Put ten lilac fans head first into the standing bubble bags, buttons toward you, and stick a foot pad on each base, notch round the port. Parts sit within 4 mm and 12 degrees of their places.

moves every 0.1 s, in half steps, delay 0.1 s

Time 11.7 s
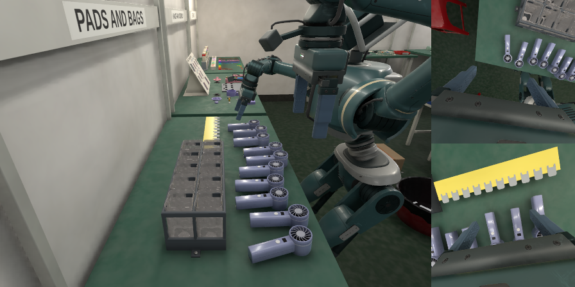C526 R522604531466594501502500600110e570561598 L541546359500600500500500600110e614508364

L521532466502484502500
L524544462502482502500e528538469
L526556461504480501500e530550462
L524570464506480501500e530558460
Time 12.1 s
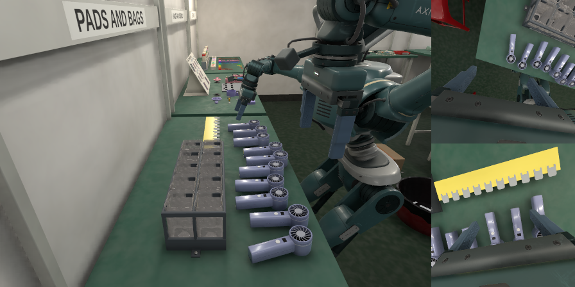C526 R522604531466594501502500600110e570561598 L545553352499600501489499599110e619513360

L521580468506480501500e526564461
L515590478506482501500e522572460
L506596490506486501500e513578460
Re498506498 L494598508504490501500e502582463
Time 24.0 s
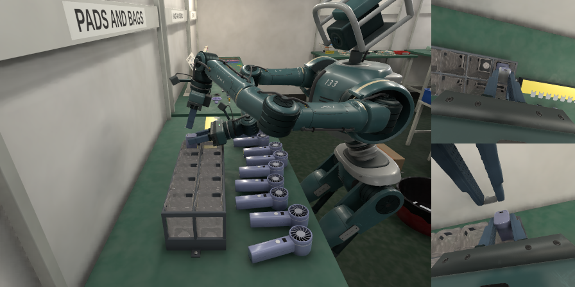C526 R473599457403525502502500600029e534560526 L475586455469595500504501600022e536555398

hold
hold
L504514499
L508530500
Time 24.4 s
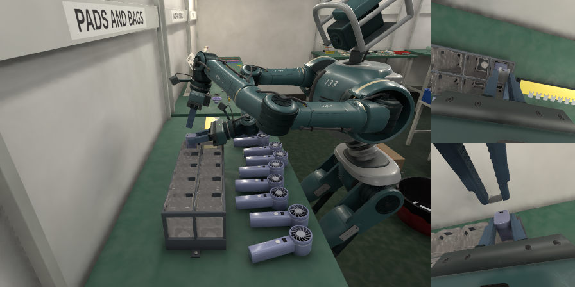C526 R473599457403525501501500600029e534560526 L475586456469595500503501600022e536555399

L508534498
L506530499
L504522499
L502516500498500500510
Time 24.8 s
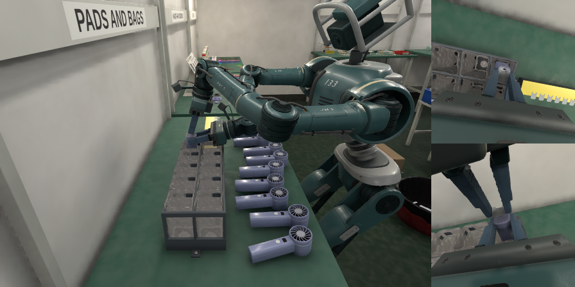C526 R473599457403525501501500600029e534560526 L477593456469595500503500600022e536560396

L500508500500500500505
L500504502500500500500
hold
L500500500
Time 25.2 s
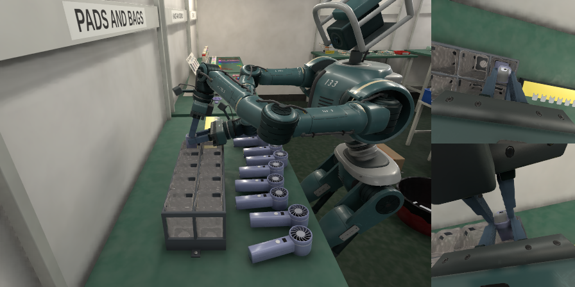C526 R473599457403525501501500600029e534560526 L477594456469595500503501600027e536560396

L500496500
L500492500
L500492500
hold
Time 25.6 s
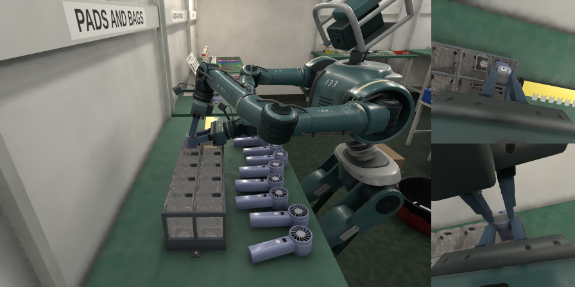C526 R473599457403525501501500600029e534560526 L477593456469595500503501600027e536560397

hold
hold
L494500499500500500486
L486502501
L486506501
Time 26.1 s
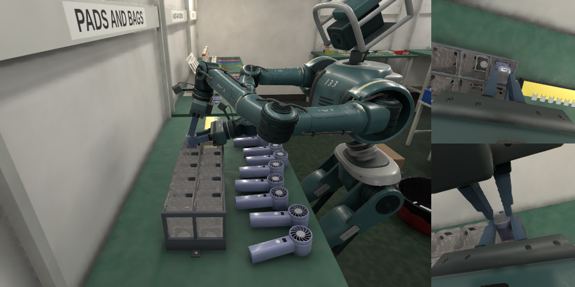C526 R473599457403525502501500600029e534560526 L476593456469595500503501600017e536560397

L492510500
L498514498
L500514498
L500516498
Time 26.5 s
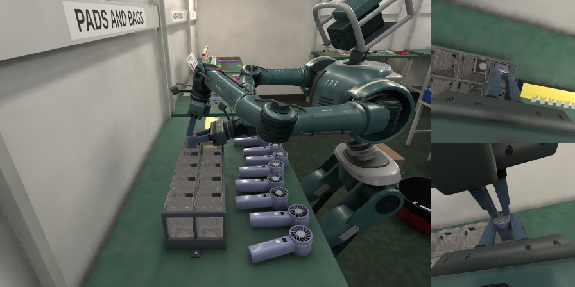C526 R474599457403524501501500600029e534560526 L475594456469595500503501600013e536560398

L498516498
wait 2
L498494498
L498474498e501476504
L500456500e501468504
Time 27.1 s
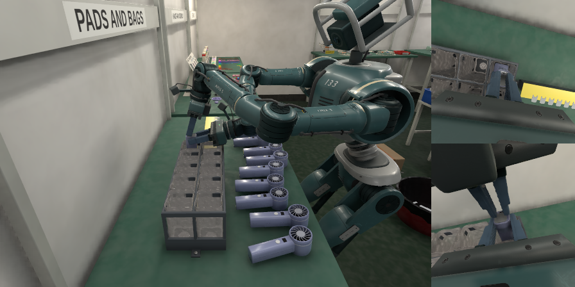C526 R473599457403525502501500600029e534560526 L474593456469595500503501600013e535560398

R500502500500500500510 L502456500e499476506
L500474500
hold
hold
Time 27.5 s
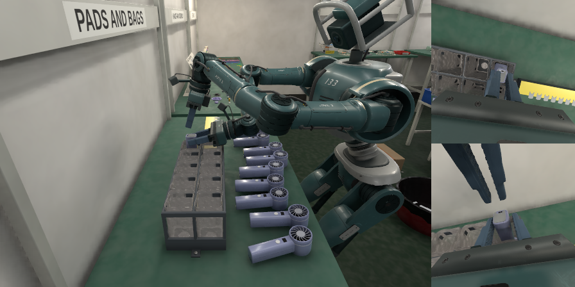C526 R473599457403525501501500600039e534560526 L474586456469595500503501600013e536555399

hold
R500500500500500500492
hold
hold
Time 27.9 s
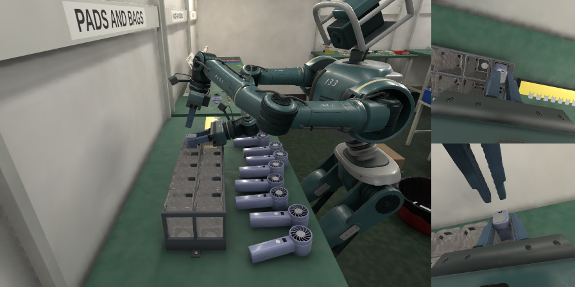C526 R473599457403525501501500600031e534560526 L474586456469595500503501600013e536555399

hold
R500500500500500500511
hold
hold
hold
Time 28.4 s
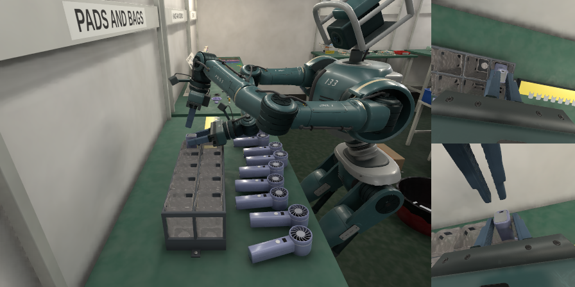C526 R473599457403525501501500600042e534560526 L474586456469595500503501600013e536555399

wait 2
R521492501
R542486503500500500510
R557482507499500496500
R566484518500502490500e501478520
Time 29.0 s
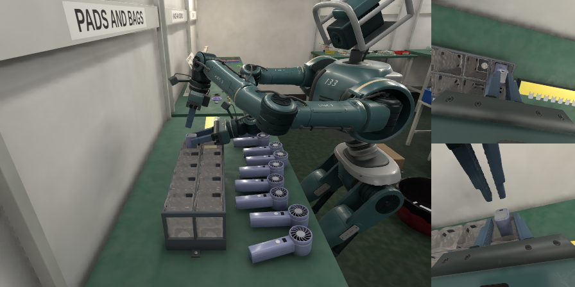C526 R478597457403525501501500600047e534559527 L474586456469595500503501600013e536555399

R573488539499502478500
R577494556499502467500
R577498566500502463500e504484569
R575502569500500463500e508486570
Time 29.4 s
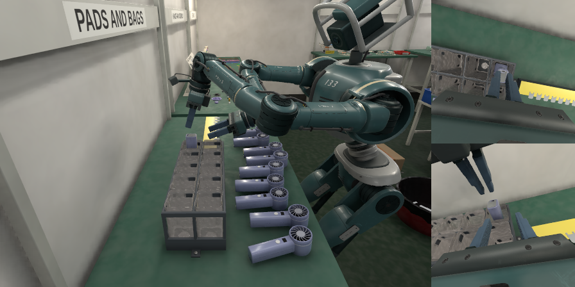C526 R493595464408539502502501600052e534555535 L474586456469595500503501600013e536555399

R565506567500500463500e511492573
R553510568499502461500
R536516568499502461500
R525524566499502461500 L500500502500500500515
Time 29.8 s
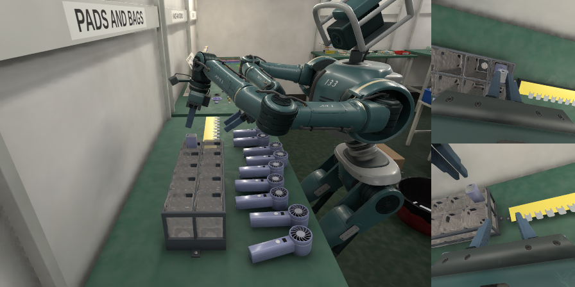C526 R507596478422562501502501600052e537554551 L474586456469595500503501600013e536555399

R517528566499502461500 L507500515
R513528567499502461500 L515500529
R513526567499502461500e532508567 L524500550500500502500
R513526567497502462500e535506564 L531500563
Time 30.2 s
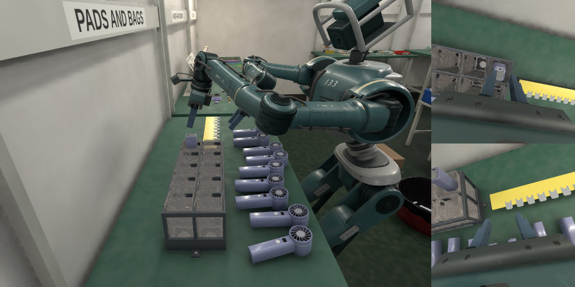C526 R512601493443582501504501600052e542557567 L476586459469595500503501600028e535555401

R513524567498502464500 L535504572498500502500
R513524567500500463500 L537510573499498504500
R515524566500500463500 L537524570
R515524566499502461500 L537538563
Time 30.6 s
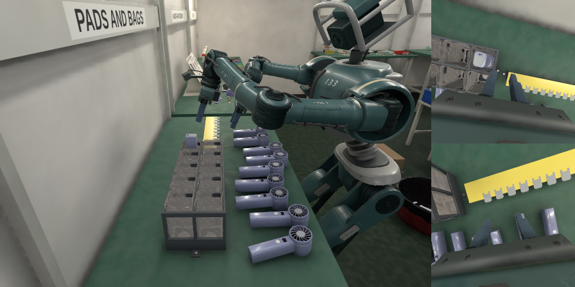C526 R515607507467594500505501600052e550559579 L483587474467594500502501600028e534555409

R515522566499502461500 L533550554500500502500e498518525
R513522567500500463500 L532560548
R515522566500500463500 L528566541
R515520566500502463500 L525570537
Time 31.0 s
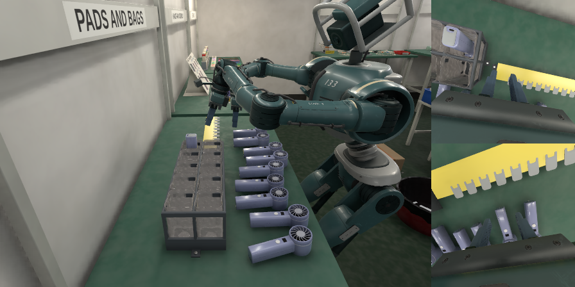C526 R519612523498600499506501600052e558563589 L492599487465594500502501600028e533561417

R515520564500502463500e516504517 L524570533
R514518560500500465500 L523564530
R509514549500500473500 L518548523
R508510535500502482500 L512532516
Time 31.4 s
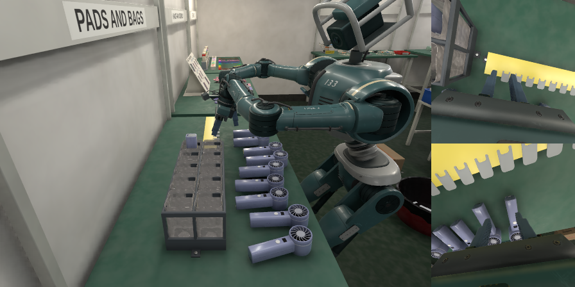C526 R522616537524597498507500600052e561565591 L497613494465594500502501600028e533568421

R504504518500500490500 L504514507
L500504502
R500500500502500500500
hold
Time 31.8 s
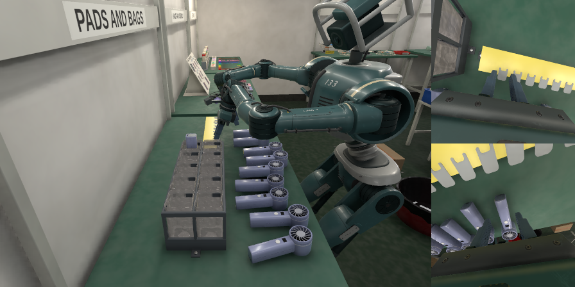C526 R523617540531595497507500600052e561565592 L498616496465594500502501600028e533569422

hold
R500524500 L502512500
R500548500 L504522499
R500566500 L502526500
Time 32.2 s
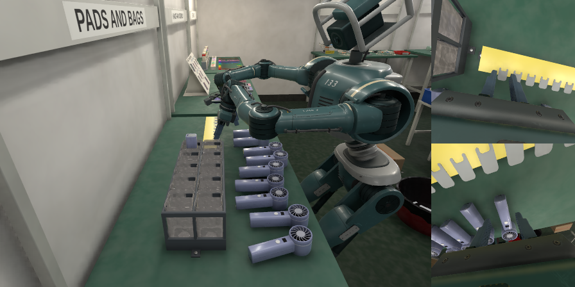C526 R523621540531595498507499600052e561567591 L498618495466594500502501600028e533571422

R500568500 L500520500
R500556498 L500516502
R500538498 L500516502
R498518500
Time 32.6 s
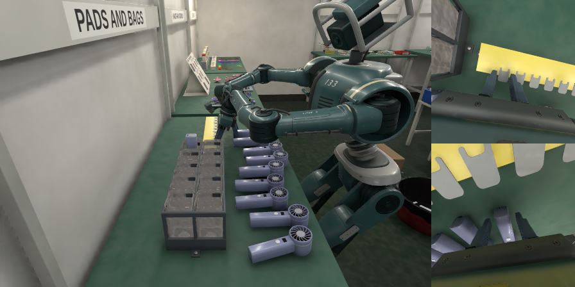C526 R523632540531595498507499600052e561571591 L498622495465594500502501600028e533572422

hold
hold
R500500500500500500468 L500500500500500502488
hold
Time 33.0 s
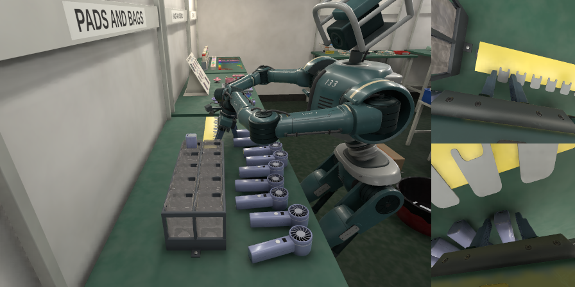C526 R523635540531595498507499600052e561572591 L498623496466594500502501600028e533573422

L500500498500500500500
hold
hold
hold
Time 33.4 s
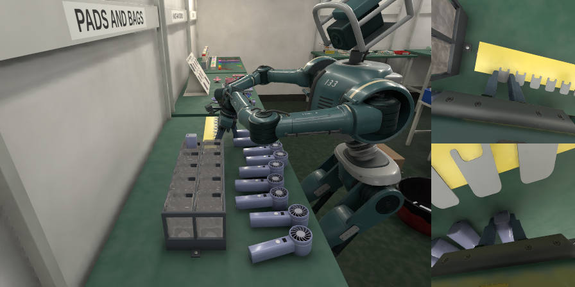C526 R523635540531595498507499600030e561572591 L498623496465594501502500600022e533573422

hold
hold
R502480500500500508500 L502486498
R502458500500500518500 L503470495
R502434500500500529500e529464526 L503454493500504500500e497468488
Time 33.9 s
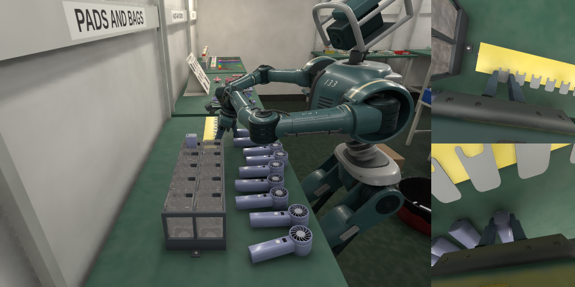C526 R523632540526596498507500600029e561572591 L498621495465594500502501600022e533573421

R501416496501500533500 L499446486500508498500e497468486
R497406480502498536500 L495434477499512496500e499468476
R491408463502498534500 L493426469499514496500e499464467
R485416442501498533500 L492422467500516498500
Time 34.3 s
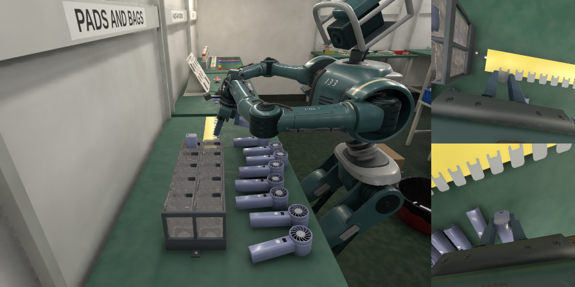C526 R522614537501600500506500600029e567564596 L498608492467594502509501600022e533567418

R481424424500500527500 L492422465500516498500
R476428415500500525500 L491426459499516496500
R476430413500498525500 L491432451499516496500
R476434413501498524500 L488446439500514498500
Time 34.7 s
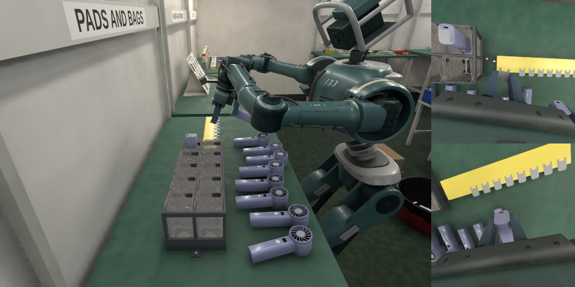C526 R518598521480598500506501600029e559557590 L496592483469595506521501598022e533559411

R474432414501500524500 L486458429500512498500
R476432413500500525500e457452428 L484476420500510498500e515490439
R476430413500500525500e465448426 L483488416500508498500e518496434
R476430413500498525500e469450421 L483496416500506498500
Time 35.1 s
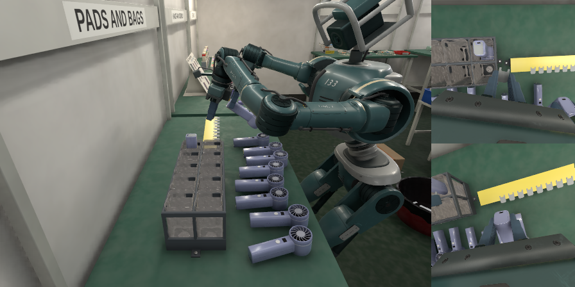C526 R512583502462593501505501600029e549548575 L492584468471595508529501596022e535556399

R476432413501498524500e475452419 L483500416498504498500
R476430413500500525500 L483502416498504500500
R478430413500500525500 L485502415500504500500
R478428413500498525500 L484502413500504498500
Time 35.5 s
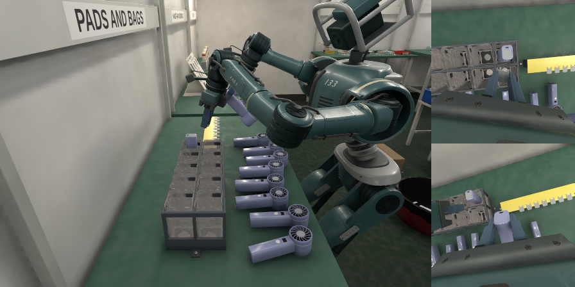C526 R507568483446584501505501600029e543538558 L489584449472596508533501595022e540557386

R476430413502498526500 L482502414500504498500
R470436413500498529500 L483502416500504500500
R463446410501498531500e509468416 L485502415500506500500
R452468415502498534500e509480422 L483500416
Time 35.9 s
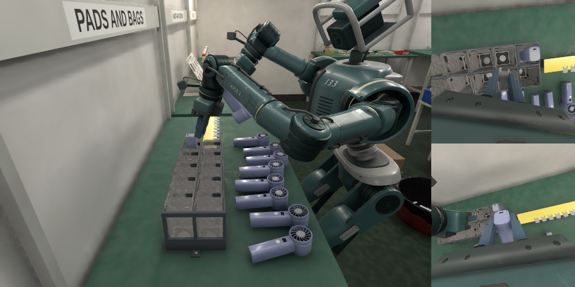C526 R501554464430572502504501600029e542529539 L485585431473596509536501593022e546559375

R441494423501498539500e504498429 L482500414498504498500
R431518434501498539500 L483502416498504498500
R427532441501498539500 L483502416500506500500e524496472
R426538447501498539500 L484502420500504500500
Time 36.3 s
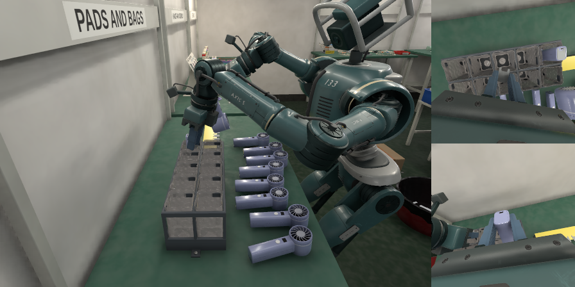C526 R487553448413550502503500600029e543528523 L481585413475596510539501592022e552560368

R431538450500498537500 L485500425500504500500
R445532459500498529500 L489500443
R463522472501498520500 L493500463
R481512488 L498500482
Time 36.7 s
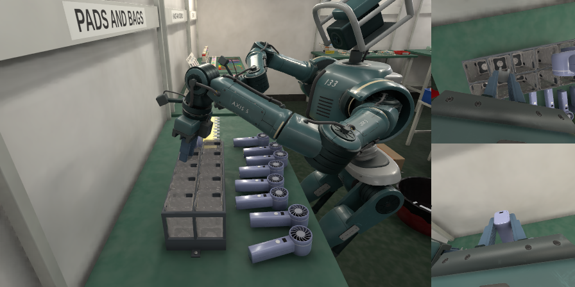C526 R475560438404527502502500600029e542536511 L478585398475596511542501591022e555560363

R494506499500500502500
R498502502 L500500500500502500500
hold
hold
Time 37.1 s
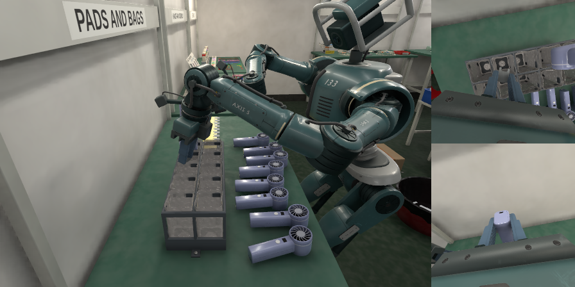C526 R473561438403525502501500600029e542538509 L478585397475596511542501591022e556560363

R500500500
hold
hold
L500500502
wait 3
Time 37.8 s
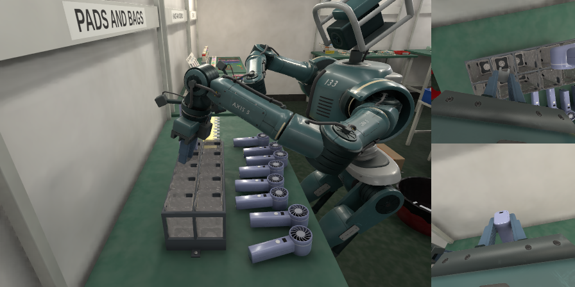C526 R473561438403525502502500600029e542538509 L478585397475596511542501591022e556560363

R500518500
R500540500e497512497
R500562500
R500572500
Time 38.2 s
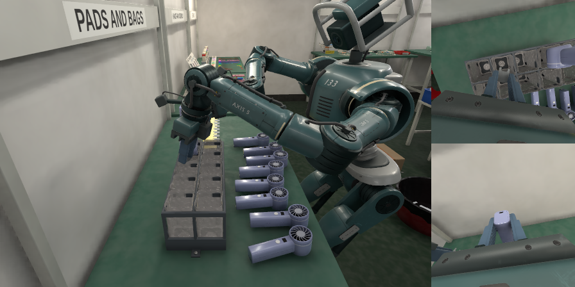C526 R473567438403525502502500600029e542540509 L478585397475596511542501591022e556560363

R500582500
R500582500e493540489 L500500502500498500500
R500582502e495538489 L498500519500494500500
R500576502e497538486 L497500542500488500500
